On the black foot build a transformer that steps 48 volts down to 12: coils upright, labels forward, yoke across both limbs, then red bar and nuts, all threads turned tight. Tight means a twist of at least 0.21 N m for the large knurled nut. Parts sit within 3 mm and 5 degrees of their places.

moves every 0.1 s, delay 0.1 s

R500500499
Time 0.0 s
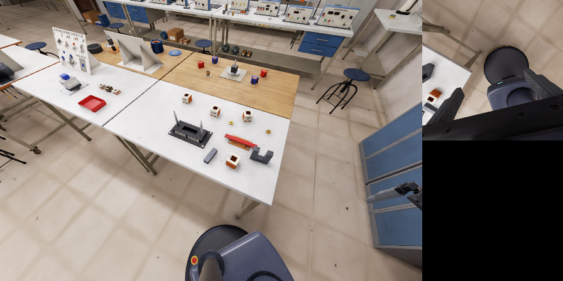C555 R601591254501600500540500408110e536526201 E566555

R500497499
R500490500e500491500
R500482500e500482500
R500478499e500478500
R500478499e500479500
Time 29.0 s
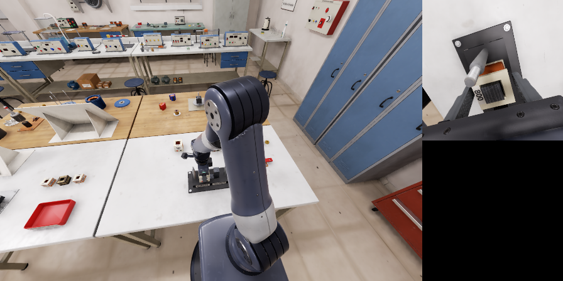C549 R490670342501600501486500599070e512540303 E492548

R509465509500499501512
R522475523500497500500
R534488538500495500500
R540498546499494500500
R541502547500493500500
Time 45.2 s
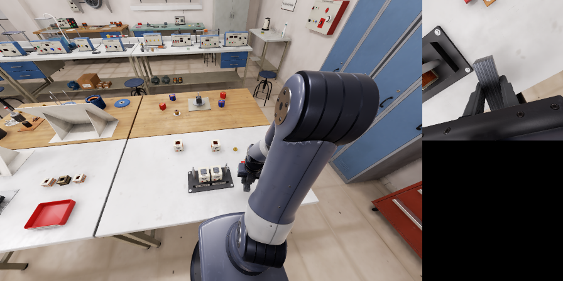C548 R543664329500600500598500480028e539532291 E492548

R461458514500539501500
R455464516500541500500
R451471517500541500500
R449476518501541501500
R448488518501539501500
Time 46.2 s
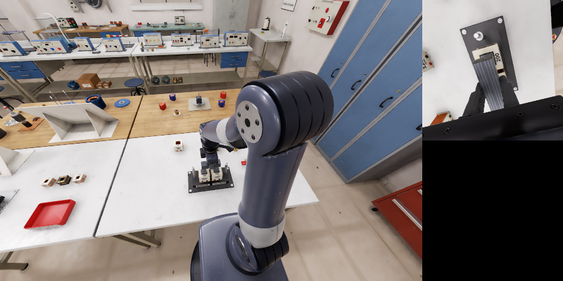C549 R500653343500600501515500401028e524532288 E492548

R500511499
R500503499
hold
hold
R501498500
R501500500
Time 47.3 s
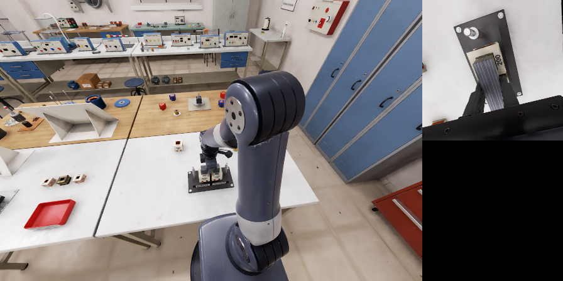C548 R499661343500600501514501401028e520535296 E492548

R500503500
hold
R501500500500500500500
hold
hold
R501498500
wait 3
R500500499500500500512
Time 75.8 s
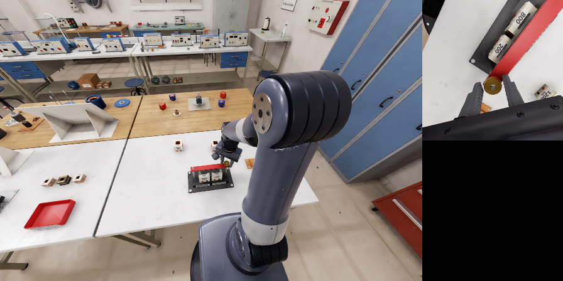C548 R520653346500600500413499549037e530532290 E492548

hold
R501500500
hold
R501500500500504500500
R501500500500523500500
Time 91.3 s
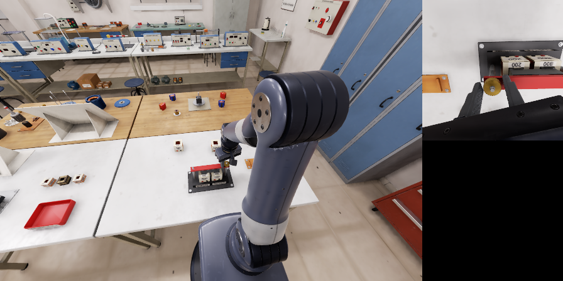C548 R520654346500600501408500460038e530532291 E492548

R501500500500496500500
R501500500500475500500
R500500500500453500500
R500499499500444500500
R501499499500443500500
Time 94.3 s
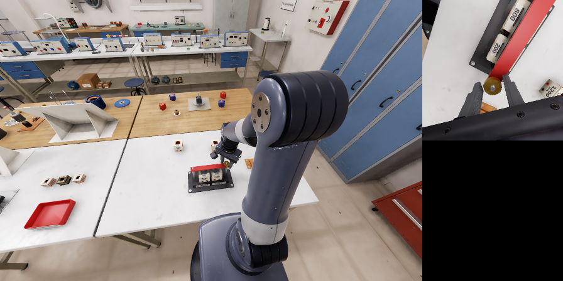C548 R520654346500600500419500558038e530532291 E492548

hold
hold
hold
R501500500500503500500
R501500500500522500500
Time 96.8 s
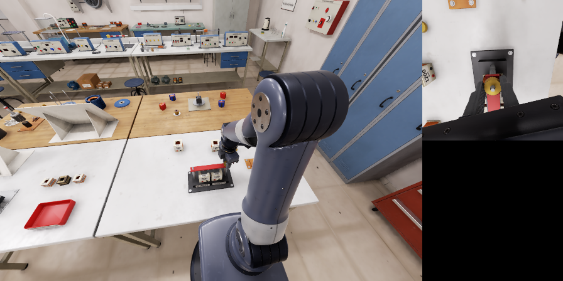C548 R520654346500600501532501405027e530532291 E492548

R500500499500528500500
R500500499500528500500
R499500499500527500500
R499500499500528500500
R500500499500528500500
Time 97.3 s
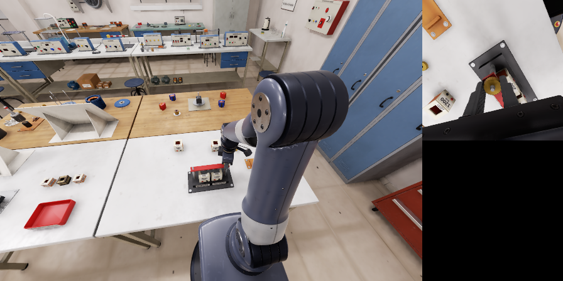C548 R520654346500600501486501401027e529532291 E492548

R501500499499528500500
R501500499499526500500
R501500499500520500500
R500500500500492500500
hold
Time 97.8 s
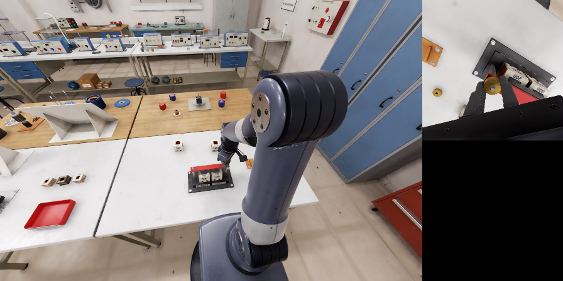C548 R520654346500600500444500417027e529532291 E492548

hold
hold
hold
R500499499500508500500
R500499499500517500500
R501499499500521500500
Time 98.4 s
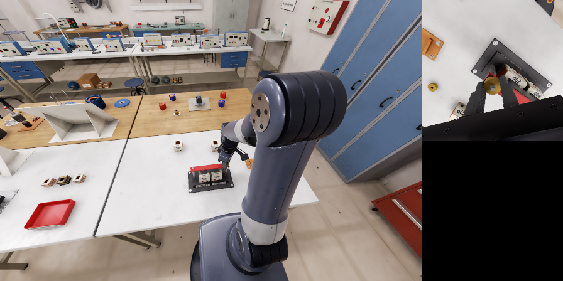C548 R520654346500600500450500413027e529532291 E492548

R501499499500522500500
R501499499500520500500
R500499499500517500512
R500499499500511500500
hold
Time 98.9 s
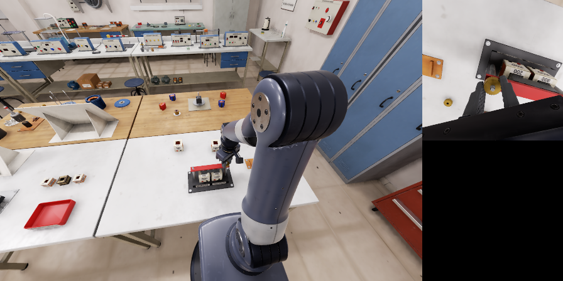C548 R520654346500600500424500436028e529532291 E492548

hold
hold
hold
hold
hold
R501493500
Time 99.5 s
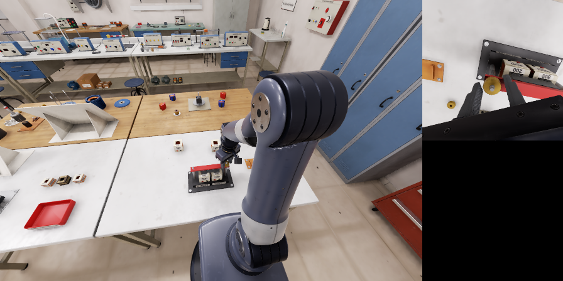C548 R520654346500600500421500439040e529532291 E492548

R501486501
R503475506500496500500
R506470513500490500508
R512487527500478501500
R517509540500466501500
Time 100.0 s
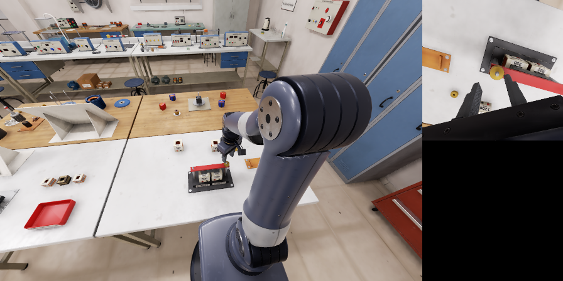C548 R521644350500600501429500430047e531531286 E492548

R519522544500460500500
R517524540500459500500
R516525537500458500500
R516524535501458500500
R516523534501459501500
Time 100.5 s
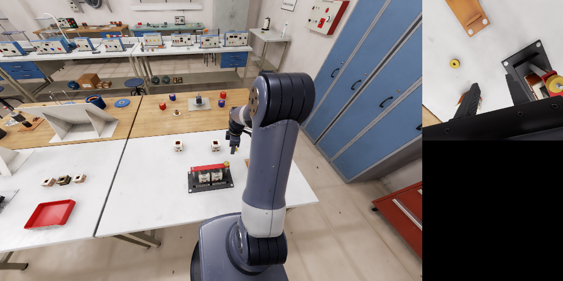C549 R531655372500600499496499400048e533539308 E492548

R516524536501458501500
R516525538501459500500
R517527538501459500500
R515532533500464500500
R512535525500471500500
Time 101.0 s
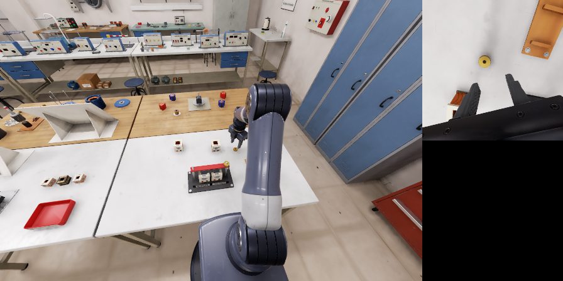C549 R539669392500600500566500425048e536554327 E492548

R506529514501483500500
R502519504
R500508499
hold
hold
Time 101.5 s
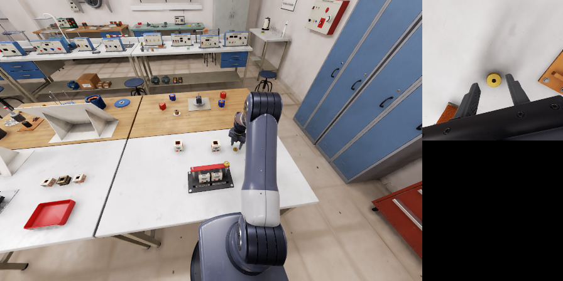C549 R542681398500600500581500441048e538564337 E492548

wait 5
R500502497
R500507496
R500512497
R500514498
R500512498
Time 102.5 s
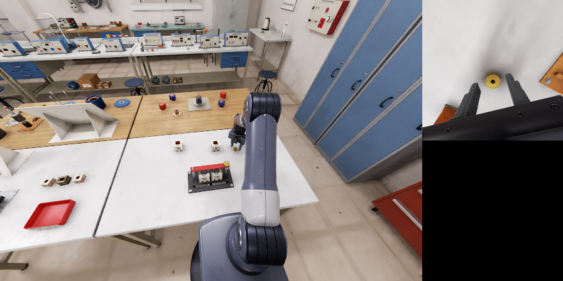C549 R541684397500600500580500441048e538566338 E492548

R500509499
hold
R500501499
hold
hold
R501499499500500500460
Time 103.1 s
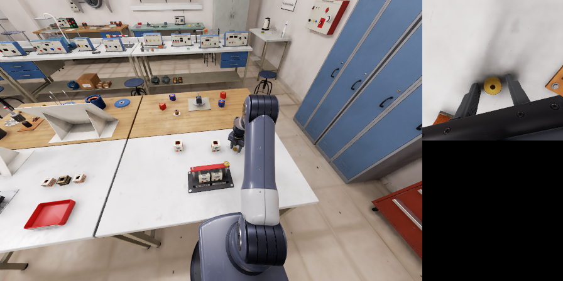C549 R541688397500600500580500441048e538568339 E492548

R501499499500500500460
R500499499500500500460
R500499499500500500464
hold
hold
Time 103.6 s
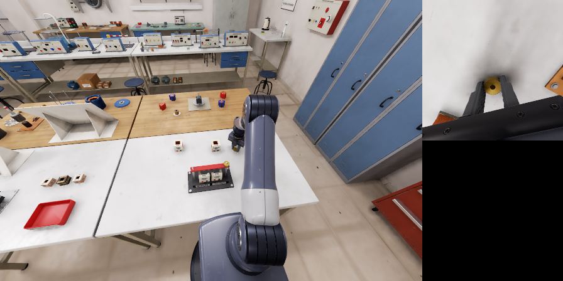C549 R541688397500600500580500441028e538568339 E492548

R500495499
R500488499
R497479497500494500500
R492470492500483500500
R485467485500472500500
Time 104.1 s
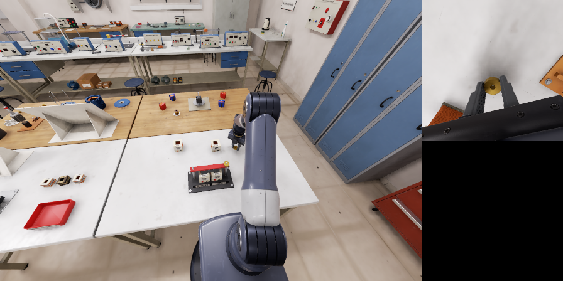C549 R540682396500600500584500446027e538565337 E492548

R478473479500463501500
R475480476500458501500
R475484477500457500500
R477485478499456500500
R478486479499457500500
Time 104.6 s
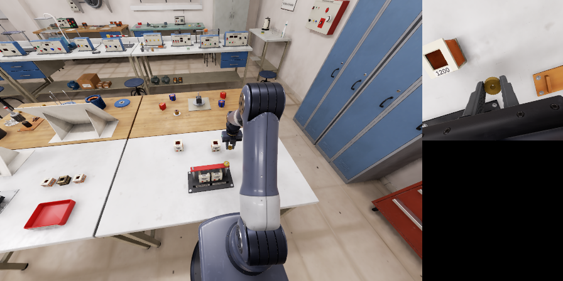C549 R528670385500600500599500517027e532553326 E492548

R480486480500458501500
R480486480500457501500
R480487481499457500500
R480488482499457500500
R481488482500457501500
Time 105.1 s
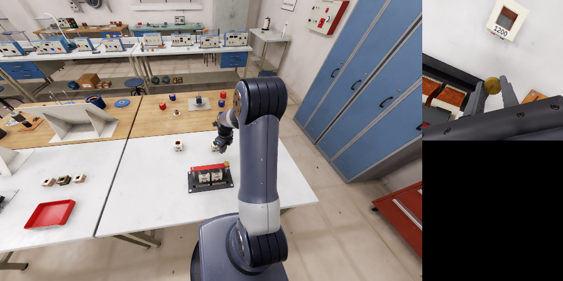C549 R516663374501600500555500584027e526545317 E492548

R481487481500456501500
R481487482500457500500
R481488482500457500500
R481488482500457500500
R481487482500456501500
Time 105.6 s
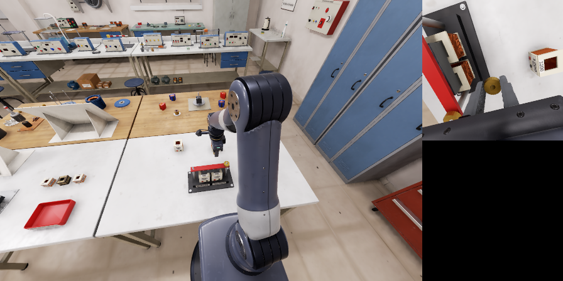C549 R506656364501600500476500597027e522540307 E492548

R480487481499456501500
R480487481499457500500
R480487480500457500500
R479486479500457501500
R477485479500457501500
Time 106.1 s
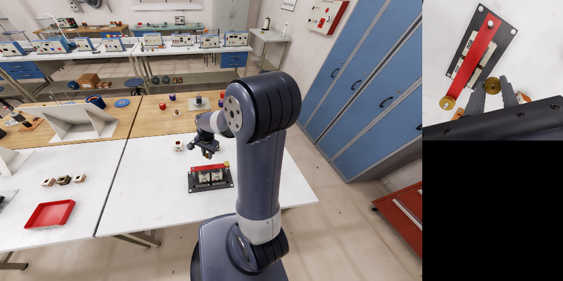C548 R494649354501600501412500547027e520536297 E492548

R476485478500457501500
R476485477499459501500
R477485478499464500500
R481487482500472500500
R486491487500481501500
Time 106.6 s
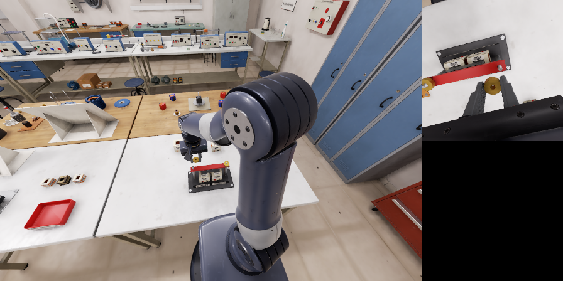C548 R481642342500600501403501475027e519532287 E492548

R492495492500490501500
hold
R500499499500499500500
R501499500
hold
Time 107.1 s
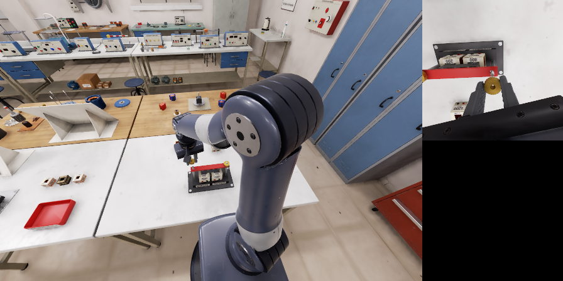C548 R478640339500600501407500462027e519532285 E492548

R501501500
R501506500
R500512500
R500516500
R501516500
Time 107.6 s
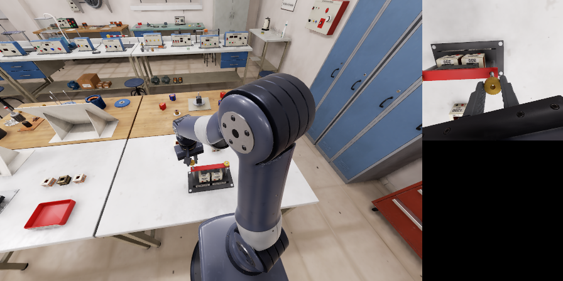C548 R478643340500600501407500462027e518532286 E492548

R501512500
R501507500
R501505499
R501503499
hold
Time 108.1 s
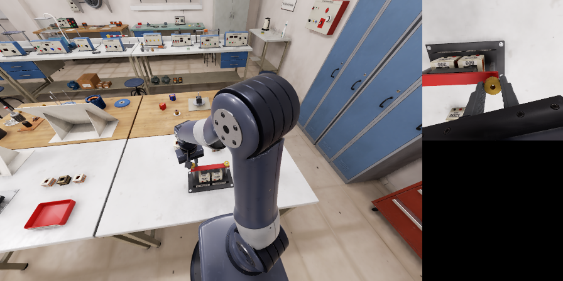C548 R478649340500600501407500462027e515534289 E492548

hold
R501501500
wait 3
R502501499
R501501499
R500501499
R500501499499500500500
R500501500
hold
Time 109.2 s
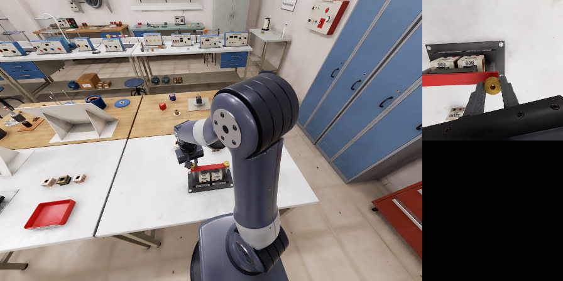C548 R478649340500600501407500462027e515534290 E492548

R501501501
hold
R502501501
hold
R503501500
R503501499
R502500498
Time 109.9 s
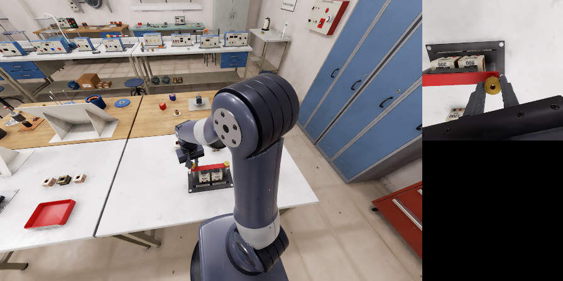C548 R478649340500600500407500462027e515534290 E492548

R500500499
hold
R500501500
R501501500
R501501500
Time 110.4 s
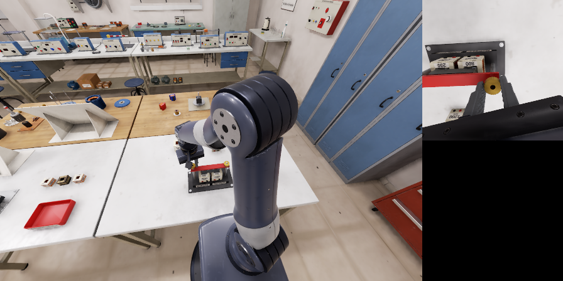C548 R478650340500600500407500462027e515534290 E492548

R501501500
R501502500
hold
R501501499
R501501499
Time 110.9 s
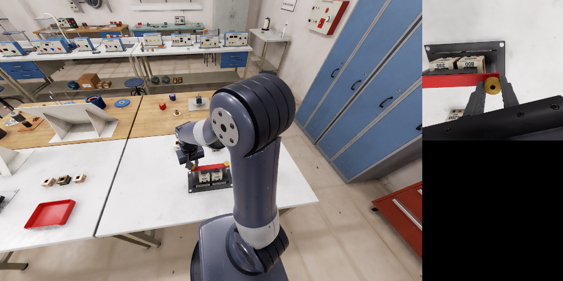C548 R478651340500600500407500462027e515534291 E492548

R501502500
hold
R501501500
R501501499
R501502499
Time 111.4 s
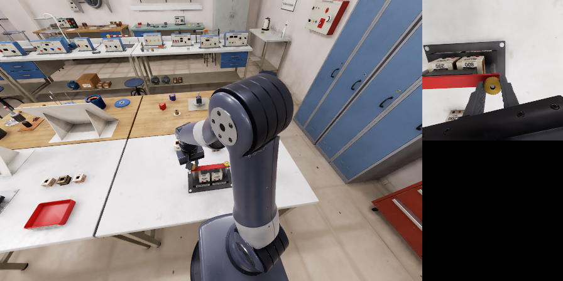C548 R478652340500600500407500462027e514534291 E492548

hold
R501501500
R501501500
R500501500
R500502500
R500502500500500501500
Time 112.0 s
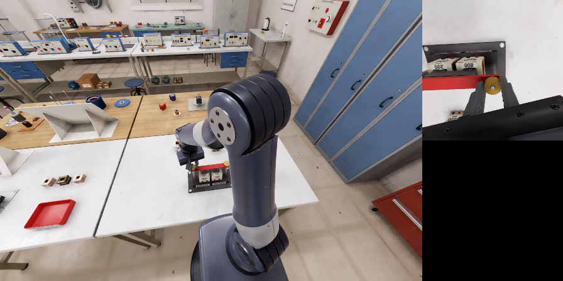C548 R478653340500600500407500462027e514535292 E492548

R501502500
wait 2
R501501499
R501501499499500500500
R501499500500500500500
hold
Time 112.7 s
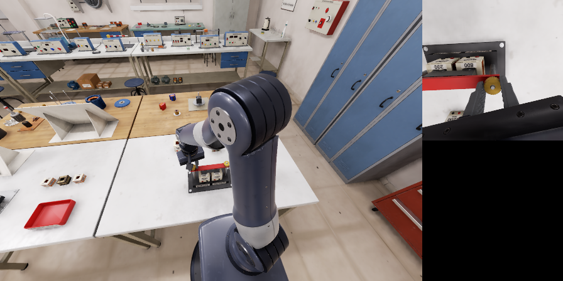C548 R478653340499600500407500462027e514535292 E492548

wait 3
R501500500
R501500500500504500500
R501500500500523500500
R501500500501543500500
R501500500501553500500
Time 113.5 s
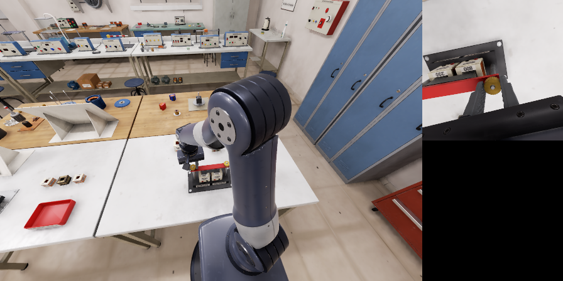C548 R478653340499600500401499485027e514535292 E492548

R501500500500555500500
R501500500500555500500
R501500500500556500500
R502500500500556500500
R502500500500555500500
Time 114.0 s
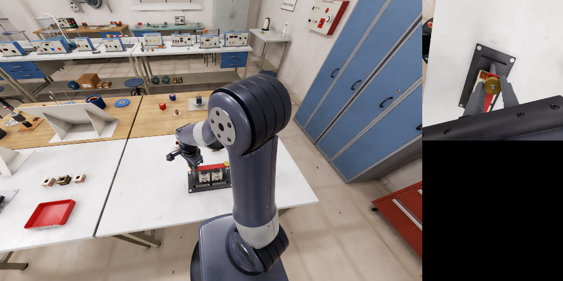C548 R478653340499600501437499578027e514535292 E492548

R502500500500554500500
R502499500500555500500
R502499499500555500500
R502499499500556500500
R502499499500556499500
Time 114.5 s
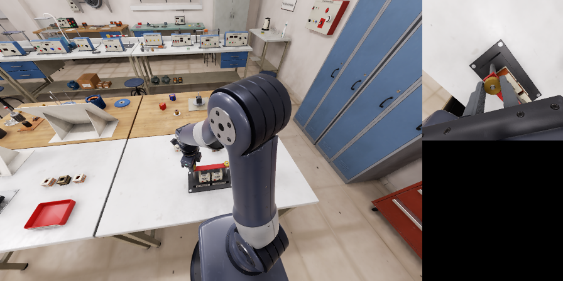C548 R478653340500600501534499594027e514535291 E492548

R502499499500555499500
R502499499500554500500
R502499499500555500500
R502499499500554500500
R502499498500556500500
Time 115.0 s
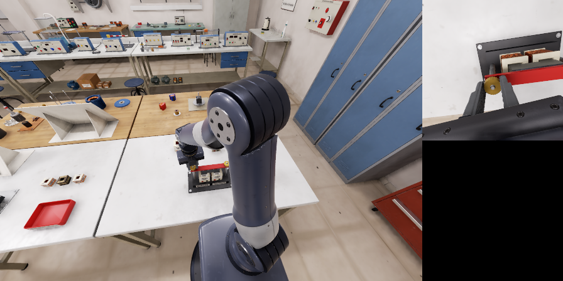C548 R478653340500600501596500529027e514535292 E492548

R502499498500555499500
R501499498500554499500
R501499498500554500500
R501499498500556500500
R501499499500555500500
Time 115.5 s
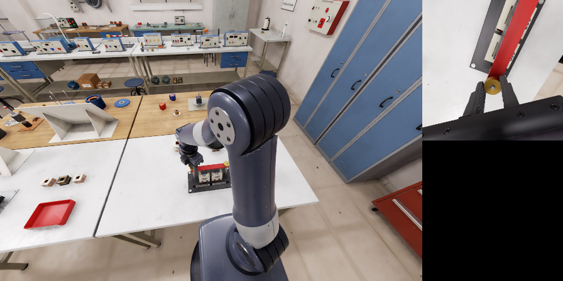C549 R478653340500600500566500425027e514535292 E492548

R501499499500556500500
R501499499500555500500
R500499499500554500500
R500499499500554500500
R500499499500552500510
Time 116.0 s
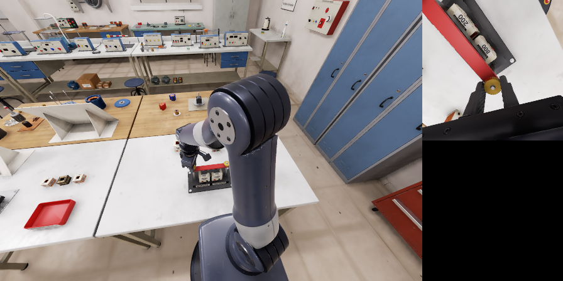C548 R478653340500600500479500402027e514535292 E492548

R500499499500533500500
hold
R501499500
R501499500500496500500
R501500500500475500500
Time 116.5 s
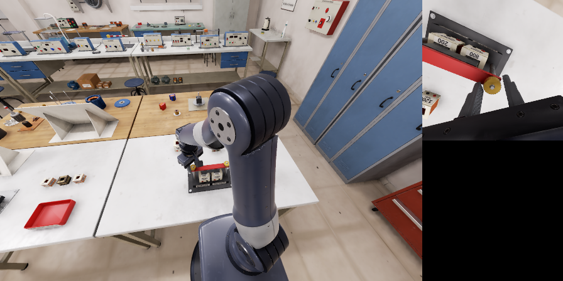C548 R478653340499600500435500424037e514535292 E492548

R501501500500453500500
R501501500500444500500
R501500499500442500500
R501499499500441500500
R501499500500441501500
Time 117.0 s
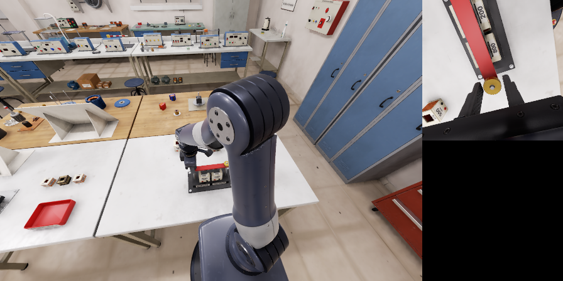C548 R478653340500600500520500402037e514535292 E492548

R501499500500441501500
R501500500500442500500
R501500499500442500500
R501499500500441500500
R501499500500440500500
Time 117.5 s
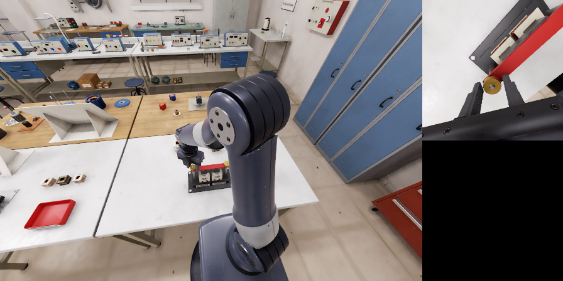C548 R478653340500600501597500476037e514535292 E492548

R501500500500441500500
R501500499500442500500
R501499499500441500500
R501499500500440500500
R501500500500441500500
